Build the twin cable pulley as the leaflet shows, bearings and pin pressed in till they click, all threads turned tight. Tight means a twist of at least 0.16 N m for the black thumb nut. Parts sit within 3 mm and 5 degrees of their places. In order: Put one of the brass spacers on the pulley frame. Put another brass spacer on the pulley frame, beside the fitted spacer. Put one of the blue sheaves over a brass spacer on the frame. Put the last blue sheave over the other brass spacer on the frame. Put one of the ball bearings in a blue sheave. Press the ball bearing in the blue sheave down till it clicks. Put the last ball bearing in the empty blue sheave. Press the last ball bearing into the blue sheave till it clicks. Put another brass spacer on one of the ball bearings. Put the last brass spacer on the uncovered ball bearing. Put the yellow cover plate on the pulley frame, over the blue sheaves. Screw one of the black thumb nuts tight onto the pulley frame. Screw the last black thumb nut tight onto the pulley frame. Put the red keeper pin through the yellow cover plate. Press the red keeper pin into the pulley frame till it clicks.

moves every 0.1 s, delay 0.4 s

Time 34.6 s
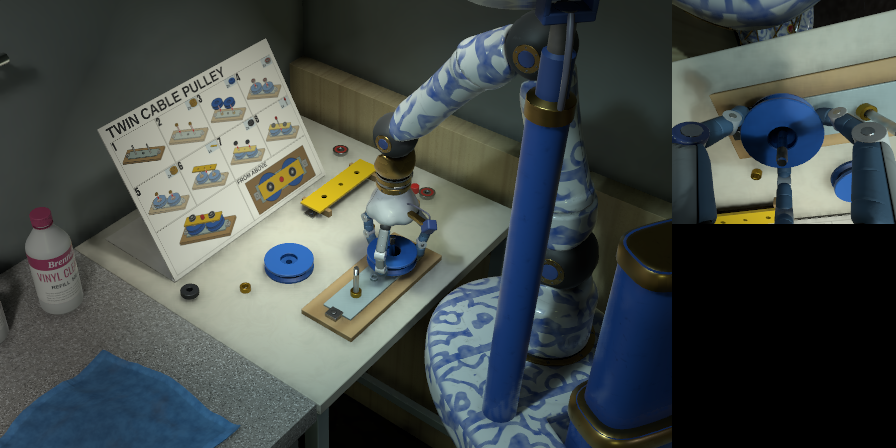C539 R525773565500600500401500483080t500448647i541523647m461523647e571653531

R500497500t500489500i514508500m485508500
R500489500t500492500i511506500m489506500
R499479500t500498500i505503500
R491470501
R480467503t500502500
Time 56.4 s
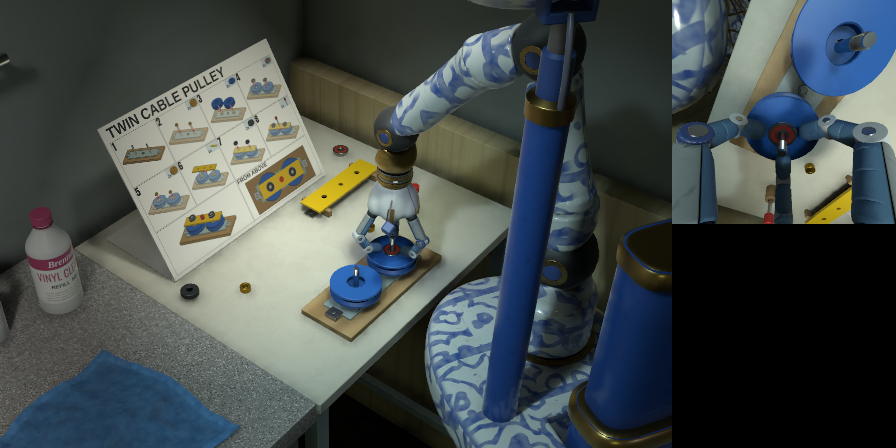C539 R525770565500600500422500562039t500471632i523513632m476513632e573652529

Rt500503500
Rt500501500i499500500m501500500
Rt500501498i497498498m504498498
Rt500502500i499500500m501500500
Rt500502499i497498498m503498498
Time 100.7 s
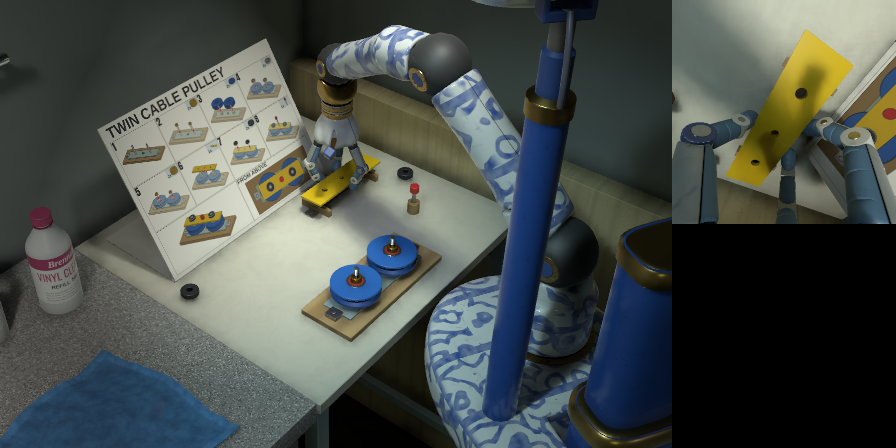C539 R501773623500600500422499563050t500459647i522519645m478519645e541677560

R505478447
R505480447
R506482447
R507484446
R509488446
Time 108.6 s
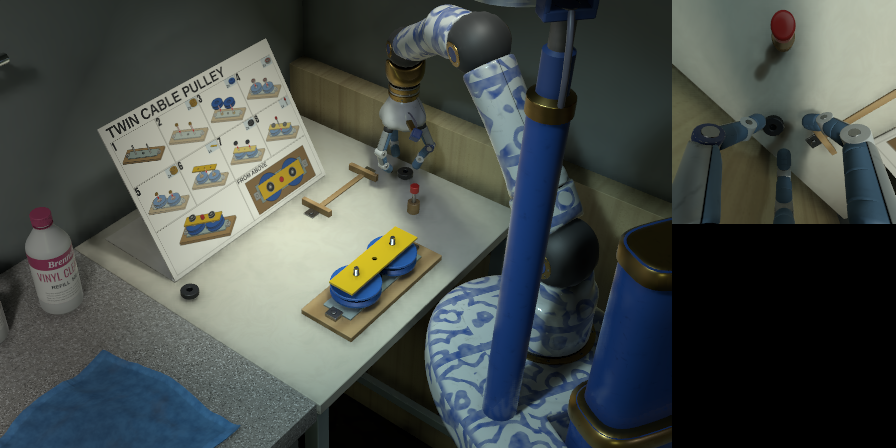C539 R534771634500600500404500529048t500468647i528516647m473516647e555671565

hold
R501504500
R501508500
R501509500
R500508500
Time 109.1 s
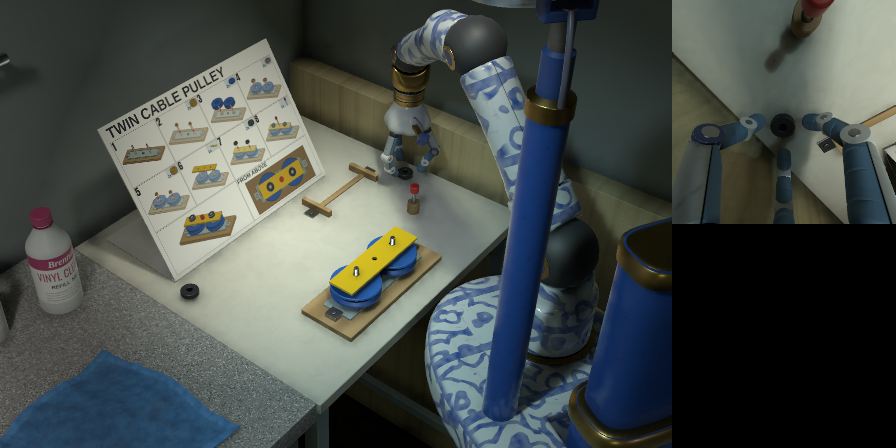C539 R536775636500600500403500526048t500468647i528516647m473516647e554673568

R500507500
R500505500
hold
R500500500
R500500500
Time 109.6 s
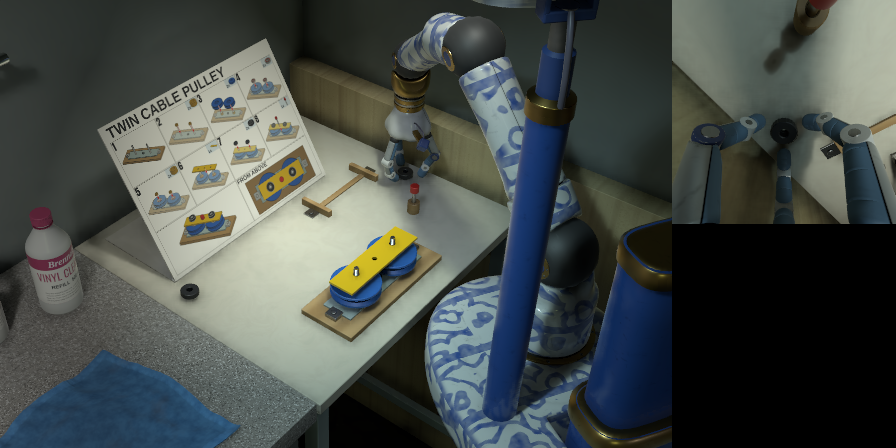C539 R536779636500600500403500526048t500468647i528516647m473516647e554674569

hold
Rt500503500i498499500m503498500
Rt500509500i493496500m508496500
Rt500504500i497498500m502499500
Rt500505498i493496497m507496497
Rt500511496i486492494m514492494
Rt500516494i480489491m520488491
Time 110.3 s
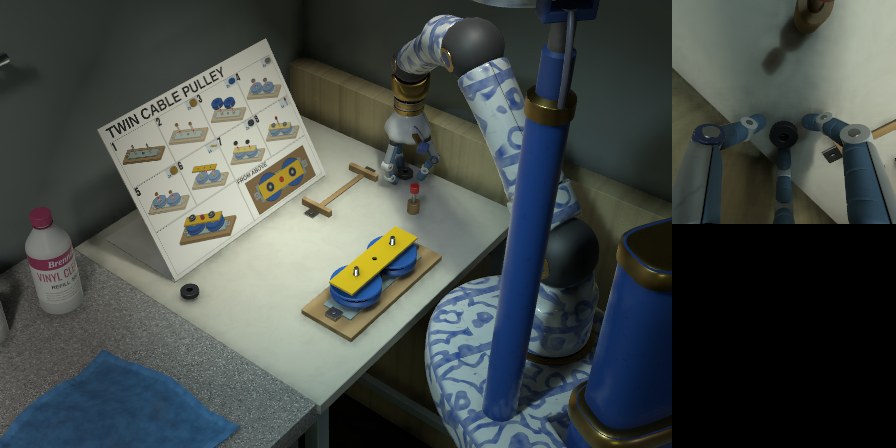C539 R536780637500600500403500526045t500469647i527516647m474515647e554675570

Rt500497501i504502502m497502502
Rt500502499i497499499m503498499
Rt500508497i490494496m510494495
Rt500513495i484491492m516491492
Rm515491492
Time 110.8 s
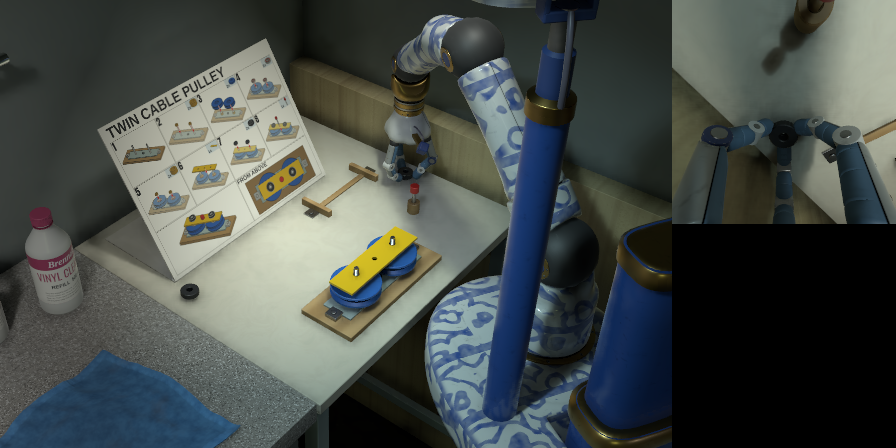C539 R536780637500600500403500526026t500478645i518510644m483510645e554675570

hold
hold
R498490497500489500500
R495481492500478500500
R491474481500472500500
R488471471500469500500
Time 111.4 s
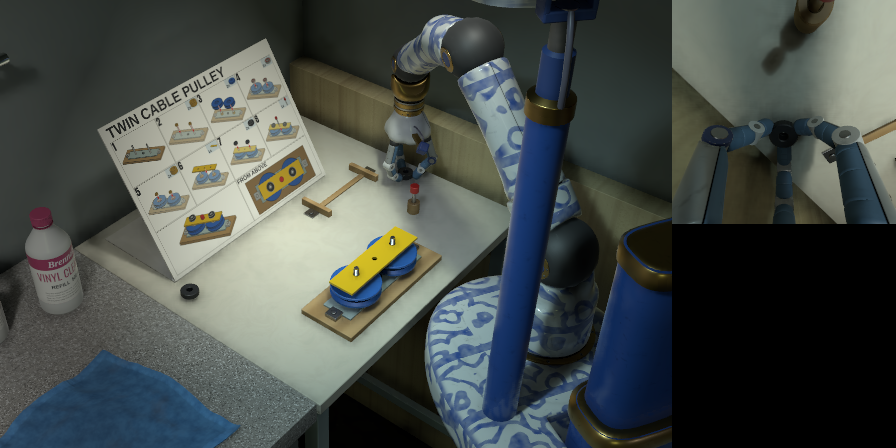C539 R536780637500600500403500526026t500478645i518510645m483510645e554675570

R488471463500465500500
R489473458500463500500
R490476455499461500500
R492479453499460500500
R493482451499459500500
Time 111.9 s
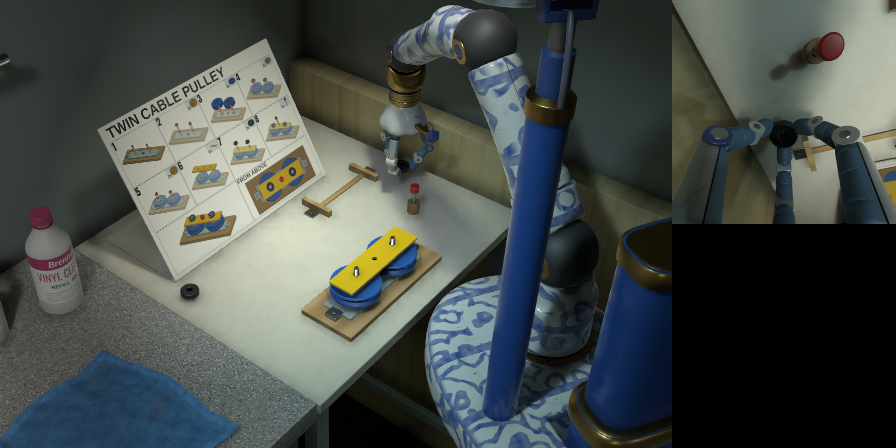C539 R532770629500600500401500487026t500478645i518510645m483510645e558668563

R494484450499458500500
R495487449499458499500
R497490448499459499500
R497493448499461500500
R498497449499462500500
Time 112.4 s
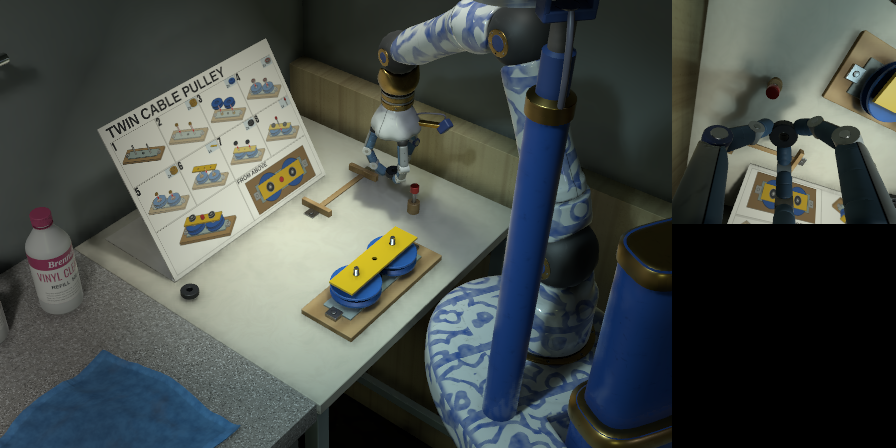C539 R528758604499600501436500423026t500478645i518510645m483510645e568656545

R498502454499464500500
R499507462499467500500
R500510474499471500500
R500511486499475500500
R500508495499485500500
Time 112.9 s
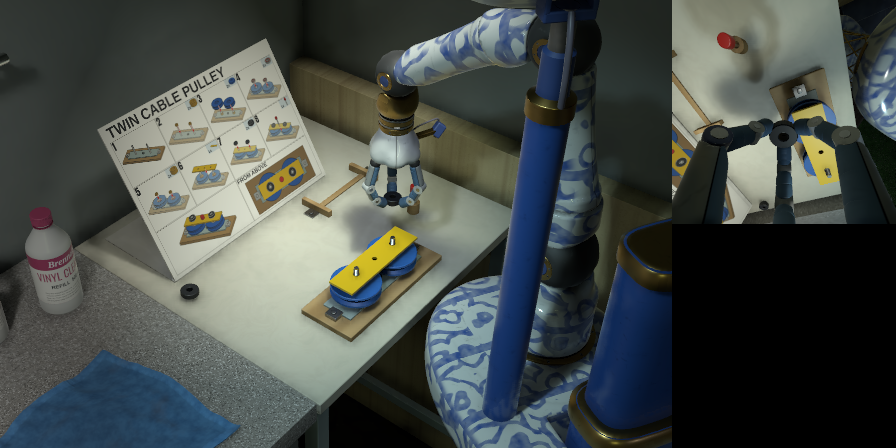C539 R526753579500600501499501400026t500478645i518510645m483510645e579651528

R500503499
hold
hold
R500500500
R500502500
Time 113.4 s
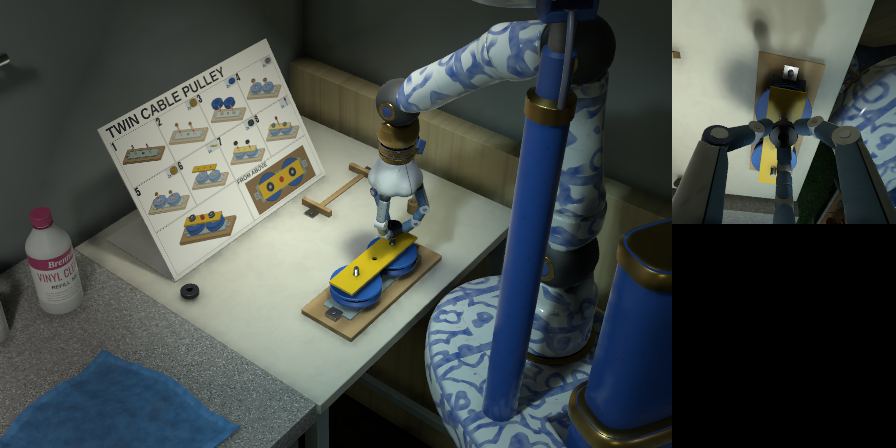C539 R526758564500600501553501415026t500478645i518510645m483510645e581650524

R500503500
R500503501
R500503501
R500503500
R500503499
R500503500
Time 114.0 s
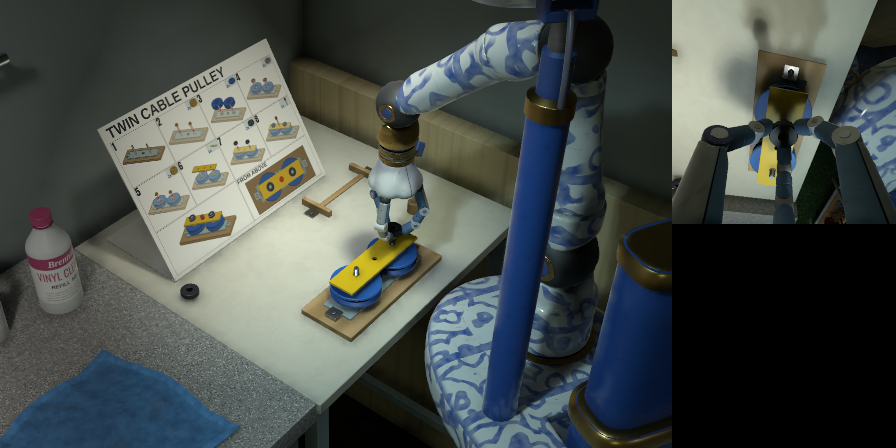C539 R526759564500600500553500415026t500478645i518510645m483510645e580650525

R500503500
R500503500
R500503500
R500504500
R500504500
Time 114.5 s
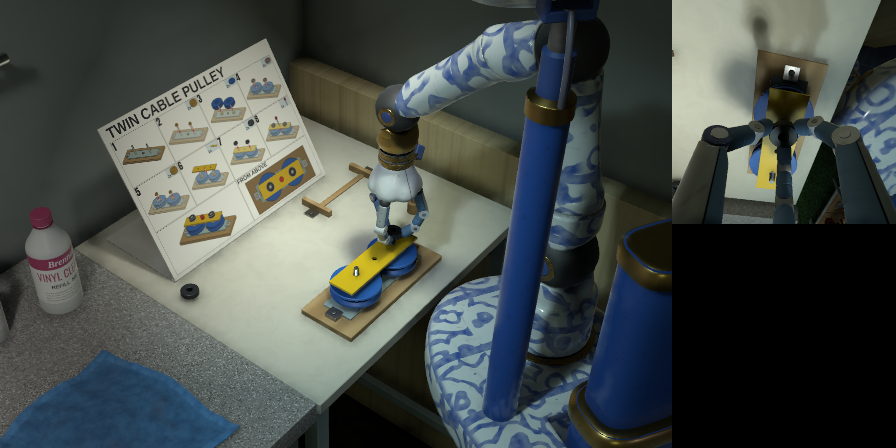C539 R526761564500600500553500415026t500478645i518510645m483510645e579650526

R500503500
R500503500
R500503500
R500504500
R500500500
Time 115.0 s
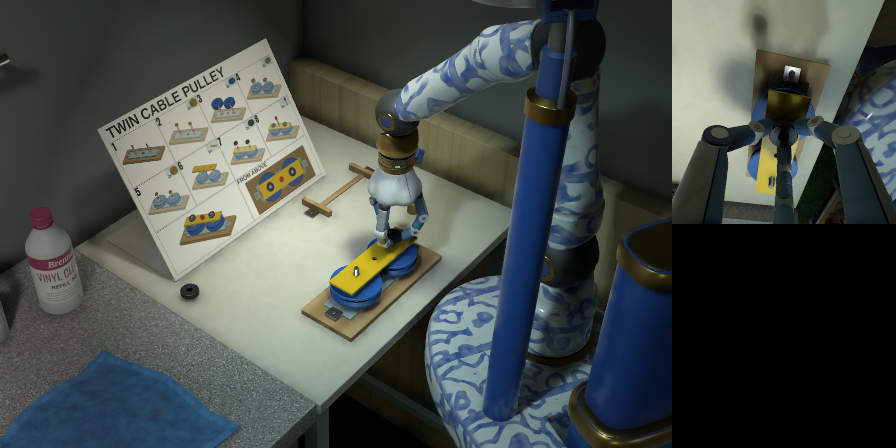C539 R526763564500600500553500415026t500478645i518510645m483510645e578650527

hold
hold
hold
hold
hold
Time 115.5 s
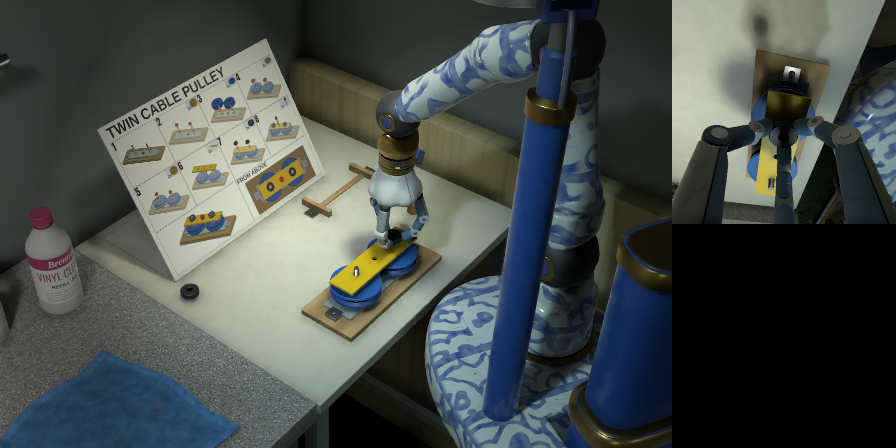C539 R526763564500600500553500415025t500478645i518510644m483510645e578650527

R500500500500517500500
R500500500500536500500
R500501500500547500500
R500501500500553500500
R500500500499556500500
R500500500499557500500
R500501500500557500500
R501501499500557499500
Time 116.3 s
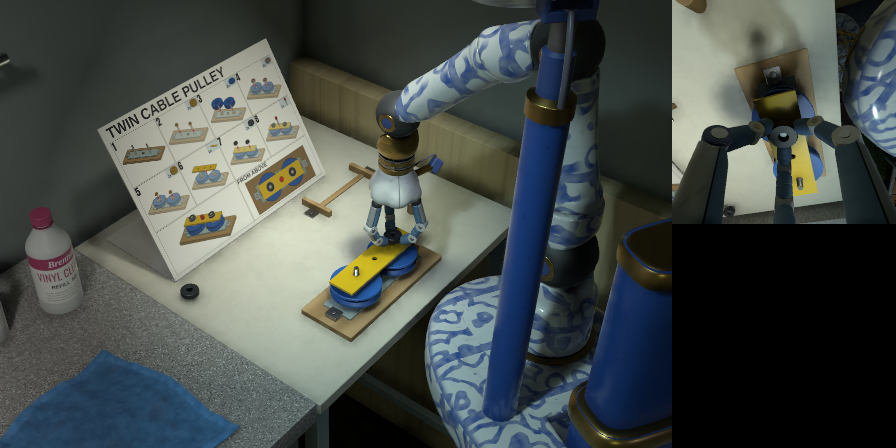C539 R526763564500600501501501400025t500478645i518510644m483510645e578650527

R501500499500557500500
R500500499500556500500
R501501499500557500500
R501501499499556500500
R500500499499556500500
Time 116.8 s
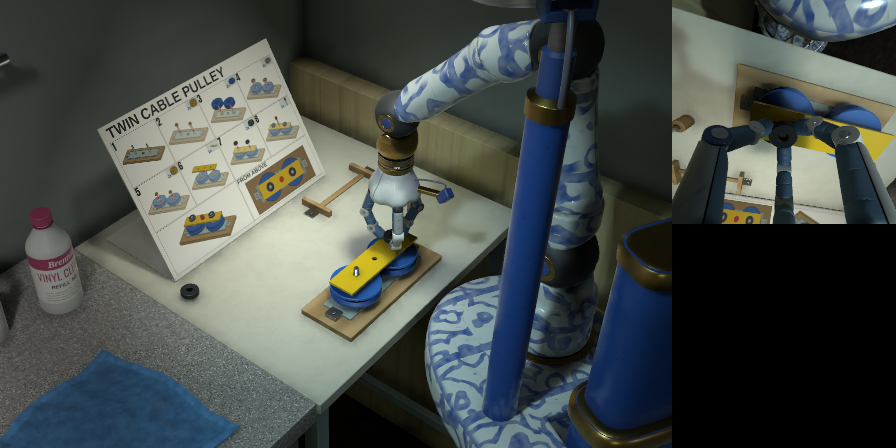C539 R526763564500600500413500450025t500478645i518510644m483510645e578650527

R500501499500557500500
R500501498500557500500
R500500498500557500500
R500500499500557500500
R500501499500557500500t500510496i486492493m515489492
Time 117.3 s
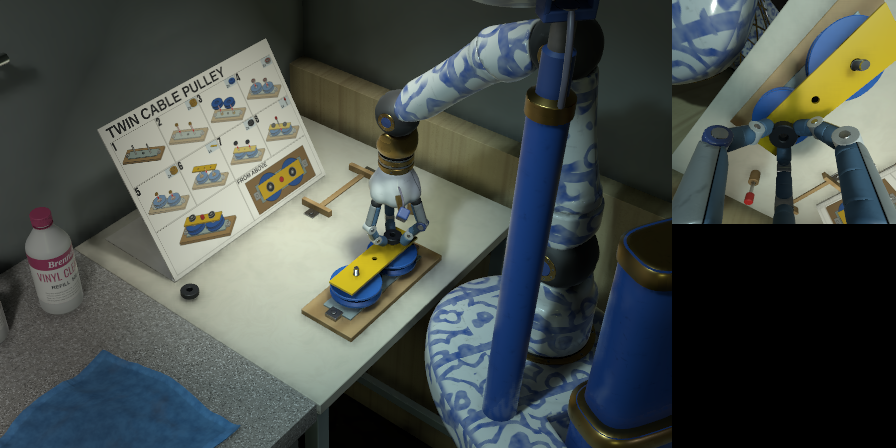C539 R526763565500600500409500542025t500479645i518510644m482510645e578650527

R500501499500556500500
R500500499500556500500
R499500498500557500500
R499501499500556500500
R499501499500557500500
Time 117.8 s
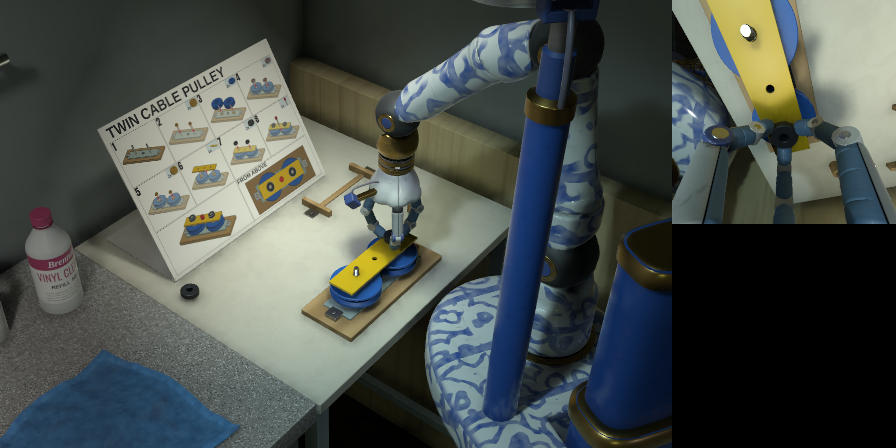C539 R526763565500600500503500600025t500479645i518511644m482511645e578650527

R500500499500557500500
R500501499500557500500
R499501499500553500500
R499500499500533500500
R499500499500512500500
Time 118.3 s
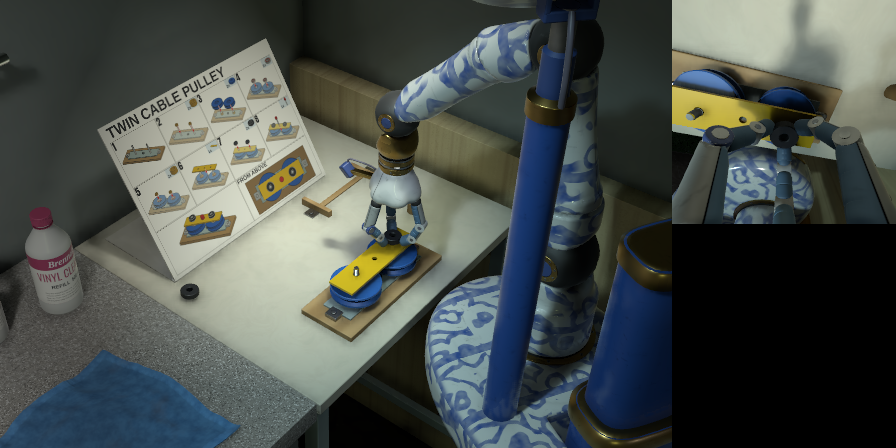C539 R526763564500600500589500546025t500479645i518511645m483511645e578651527

hold
hold
Rt500508496i488494494m510493494
R499500500500498500500t500503499i496498498m504497498
R499499500500491500500t500499500i501500500m499500500
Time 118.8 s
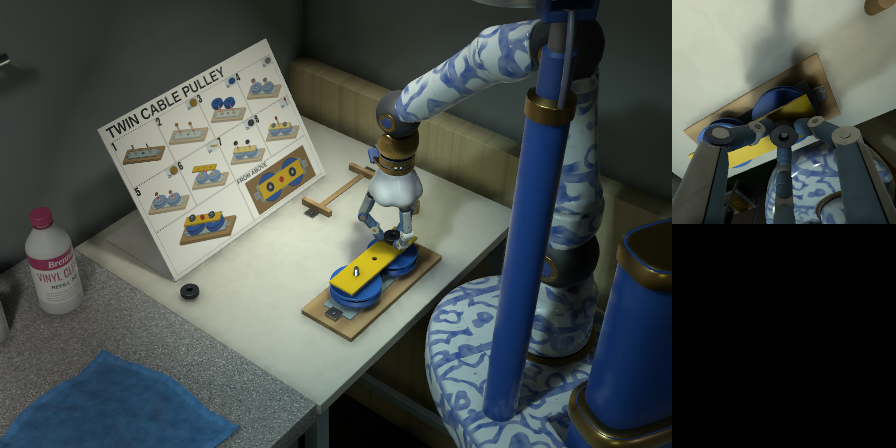C539 R526763564500600500599500486025t500479645i518511645m483510645e578650527

R499500499500480500500t500499500i501500500m499500500
R500500499500463500500t500498500i501500500m499501500
R500500500500449500500i501500500m499501500
R500500501500443500500
R500499500500441500500
R500499500500441501500i500499500
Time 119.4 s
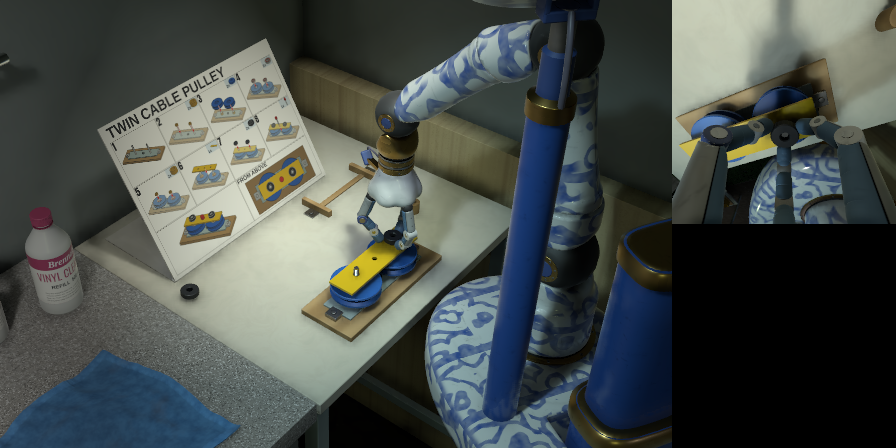C539 R526763564500600500600500500029t500477645i520512645m481511645e578650527

R500500500500442501500
R500500500500442500500
R500500500500442500500
R500500500500442500500i499500500
R500499500500441500500
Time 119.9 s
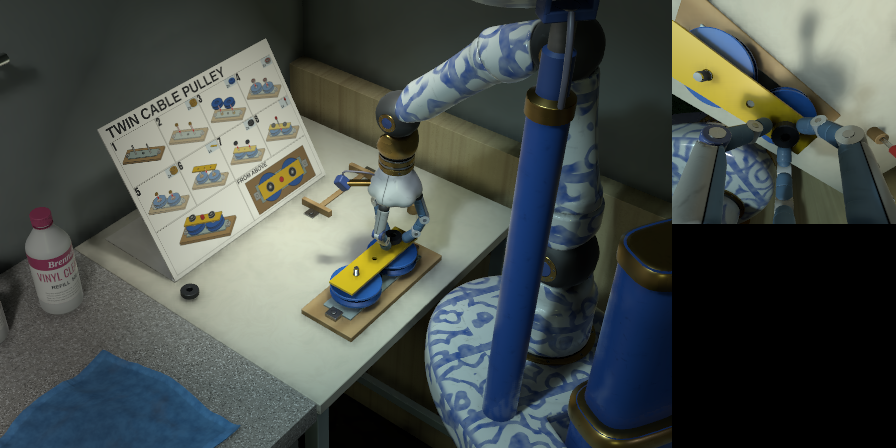C539 R526763564500600500541500591032t500476645i521513645m480512645e578650527

R500499500500441500500m502500499
R500500500500441500500
R499500500500442500500
R500500500500442500500m502499499
R500500500500441500500
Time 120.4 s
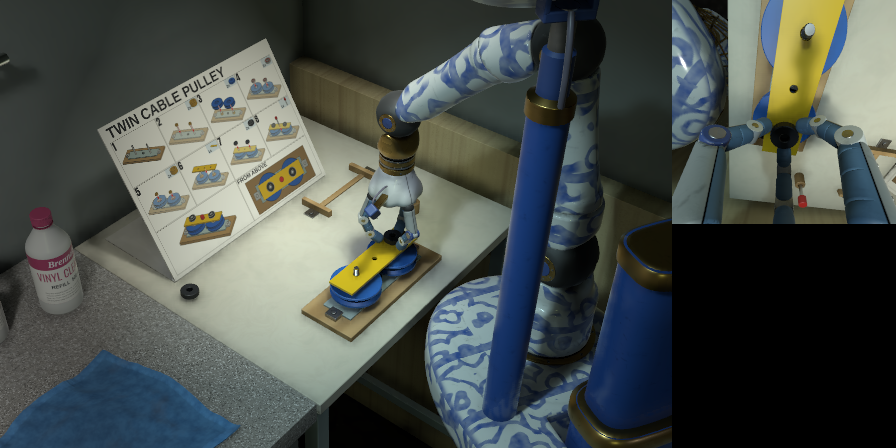C539 R526763564500600500438499578032t500476645i520512645m479512646e578650527

R500500500500442500500
R500499500500442500500m503500500
R500499500500442500500
R500500500500441500500
R500500500500441500500
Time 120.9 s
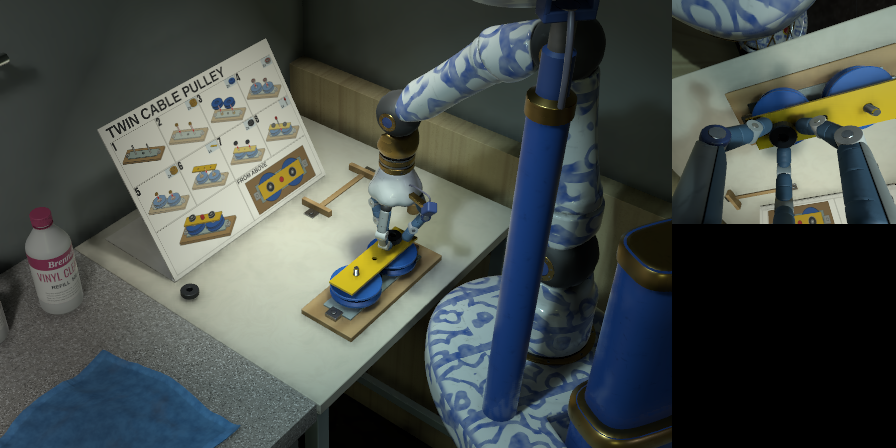C539 R526763564500600500402499480031t500476645i520512645m480512645e578650527

R500500500500442500500m501499499
R500499499500442500500
R500499500500441501500m499500500
R501500500500445501500
R501500500500466500500
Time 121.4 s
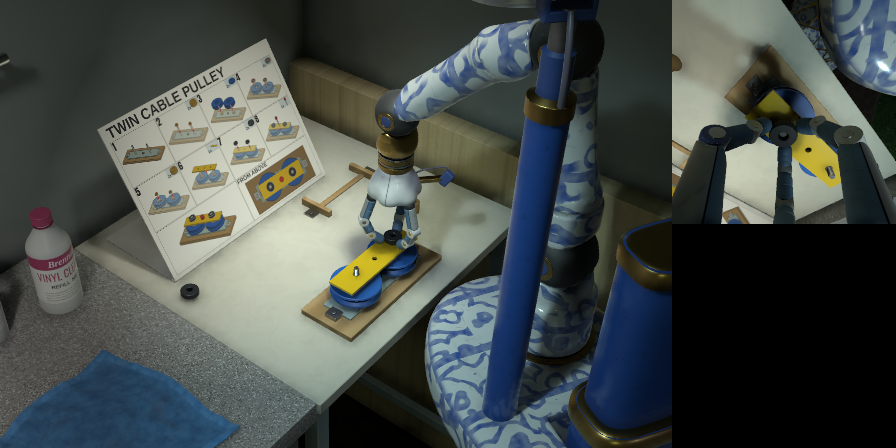C539 R526763564500600500472500404031t500476646i520512645m481512645e578650527

R500500500500488500500
hold
hold
Rt500500501i500499501m499500502
R500501500500501500500t500503501i498498501m501499502
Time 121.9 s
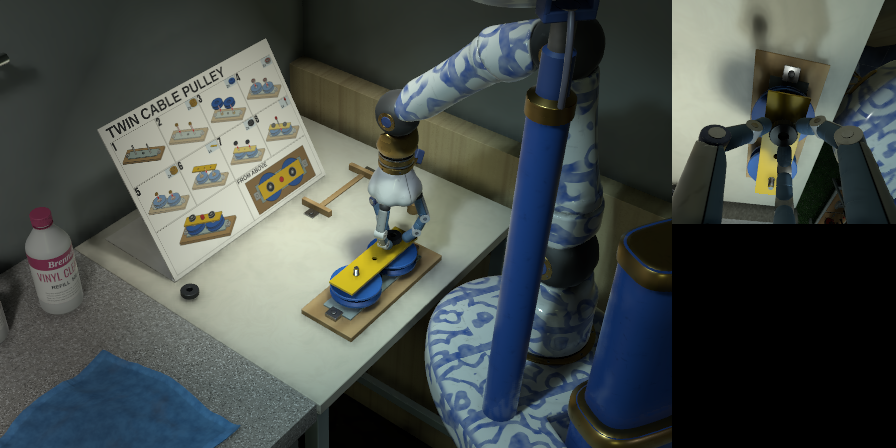C539 R526763564500600500554500416031t500476646i520512645m481512645e578650527

R500501500500509500500
R500500500500519500500t500501499i498499499m502499499
R500500500500535500500t500506497i492496496m508495496
R500500500500549500500t500510495i486493493m513492493
R500500500500555500500t500513494i483491491m515490491
R500499500500557499500t500513494m515490491
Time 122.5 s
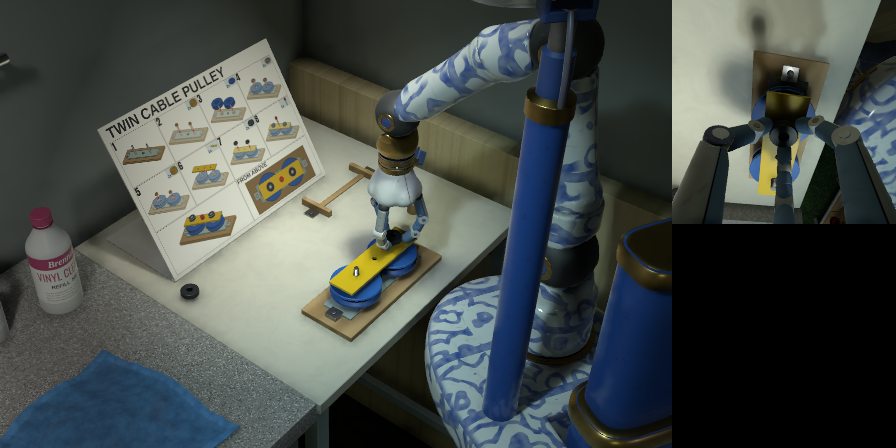C539 R526763564500600500546500411029t500477647i520511647m481511647e578650527

R500499500500557499500m515491492
R500499500500557500500
R501499499500557500500
R501499499500557500500
R500499499500556499500
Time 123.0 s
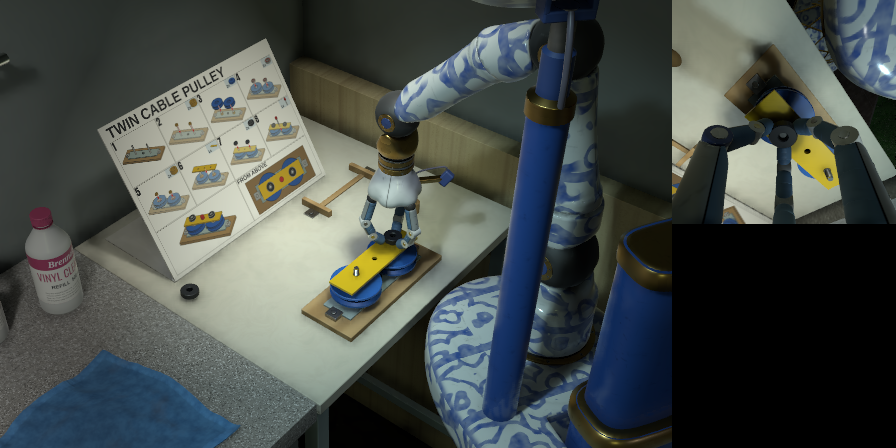C539 R526763564500600500466500406025t500478645i518510645m483510645e578651527

R501499499500557499500
R501499499500557500500
R501499499500557500500
R500499499500557500500
R500499499500557500500
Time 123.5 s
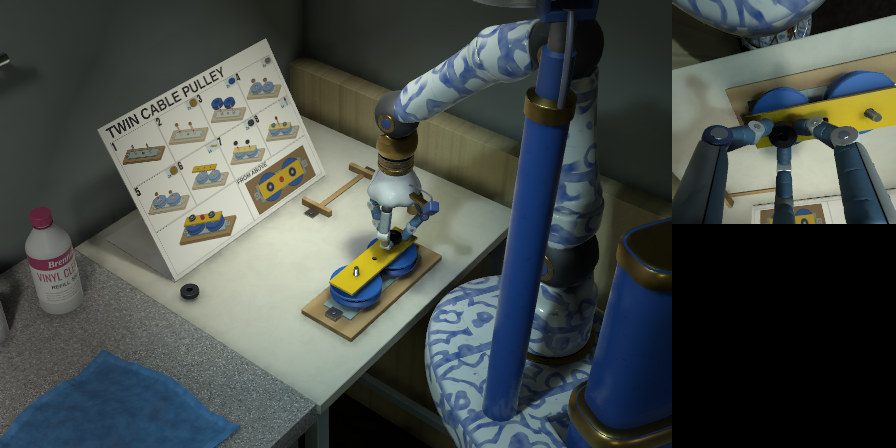C539 R526763565500600500400500495025t500478645i517510645m483510645e578651527

R500499498500557500500
R500499498500556500500
R500499499500557500500m516489491
R500499499500557500500
R500499499500556500500
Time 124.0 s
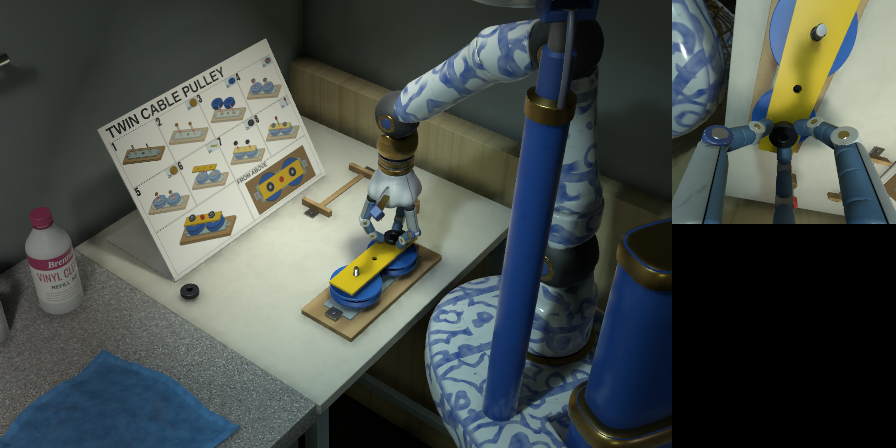C539 R526763565500600501447500585025t500479645i517510645m483511646e578651527

R500499499500557500500
R499499499500557500500
R499499499500553500500
R499499499500533501500
R499499499500512501500
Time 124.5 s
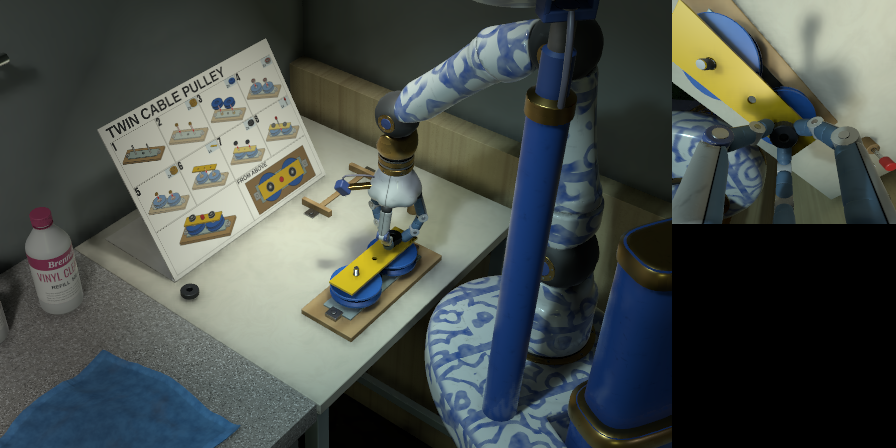C539 R526764565500600500539500592025t500479645i518511645m483511646e578651527

hold
hold
Rt500508497i488492494m512492494
R499498499500498500500t500503499i496497498m504497498
R499498499500491500500t500499500i501500500m499500500
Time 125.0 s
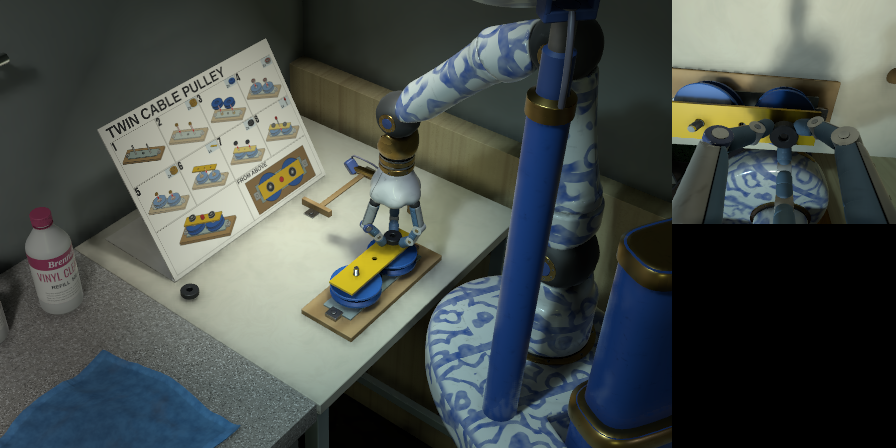C539 R526764565500600500590500543025t500479645i518511645m483511646e578651527

R499498499500481500500t500499500i501501500m499501500
R500499499500464500500t500498500i501500500m499501500
R500499500500451500500t500498500i501500500m499501500
R500500500500445500500
R500500500500444501500i500499499
R500500500500444501500
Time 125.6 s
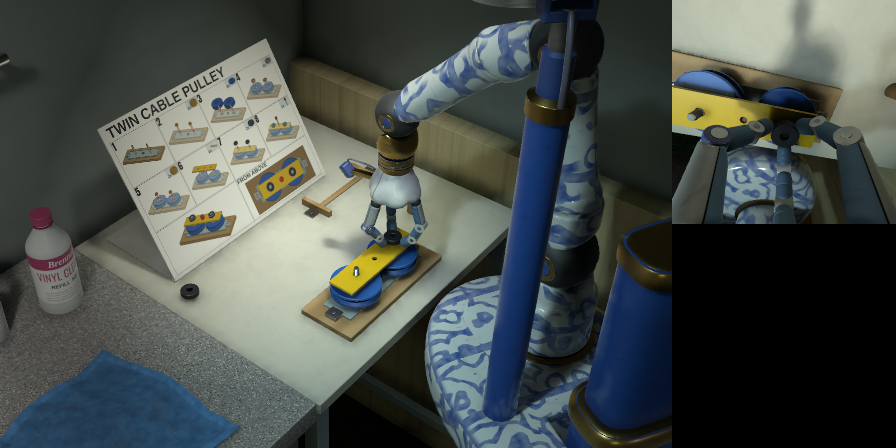C539 R526763564500600500580500560030t500478645i520513646m481512646e578650527

R500499500500444500500
R500500500500444499500
R500500500500444500500
R500500500500443500500m501500499
R500499500500444500500
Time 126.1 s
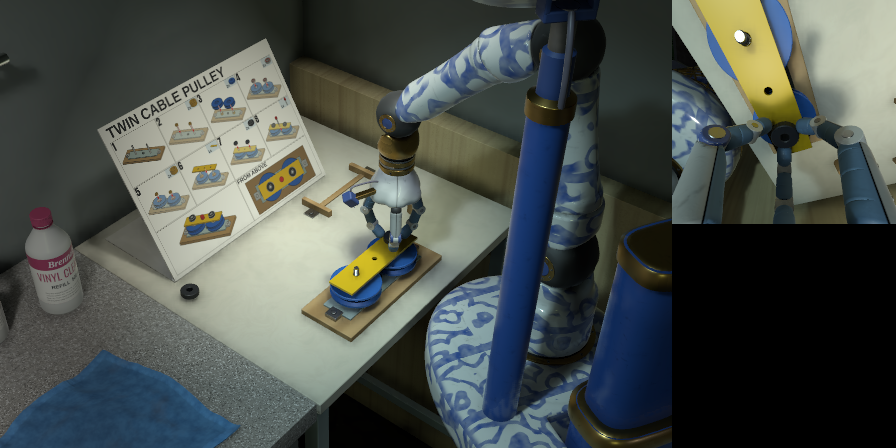C539 R526763564499600500489499599032t500476645i520512645m479512646e578650527

R500499500500444500500
R500500500500444500500
R500500500500444500500
R500500500500444500500
R500500500500444500500
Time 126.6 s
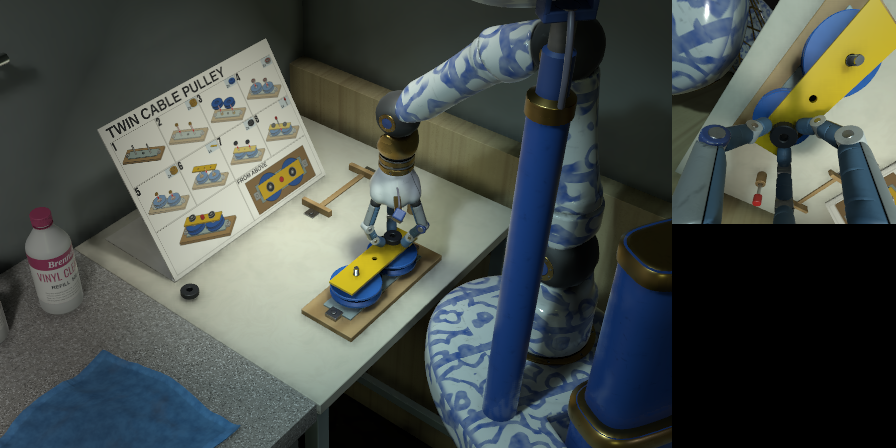C539 R526763564500600500408500540032t500476645i520512645m479512646e578650527

R500500500500444500500
R500499500500444500500i501501501m498501501
R500499500500444500500
R500500500500444500500
R500500500500444500500m499500500
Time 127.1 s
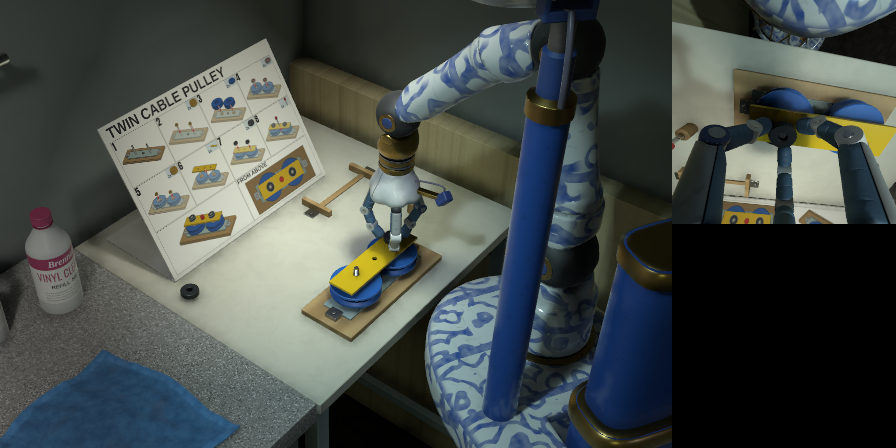C539 R526763564500600500420500440032t500476645i520512645m480513645e578650527

R500499500500443500500
R500499500500447500500
R500500500500467500500
Rt500499500i501500500
Rm499500500
